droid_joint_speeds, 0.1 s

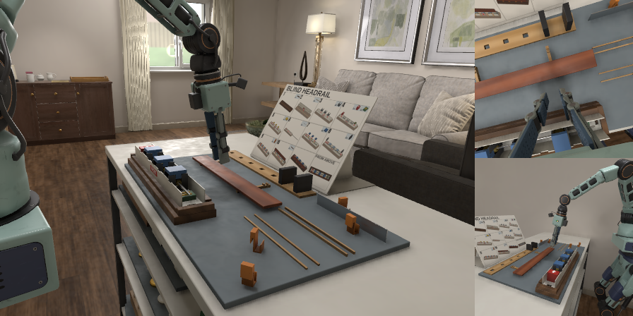R joints -55 42 -42 97 30 44 12, 548 208 124, 18 -3 -98, -18 -98 0, 28. Torso joints 394. Base. Camera 41 -501 371, 60 75 -28, 79 -62 2

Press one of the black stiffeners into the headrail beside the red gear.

[0.36, 0.25, 0.11, -0.32, 0.08, -0.42, -0.17, 0.80, 0.000, 0.000, 0.000, 0.00]
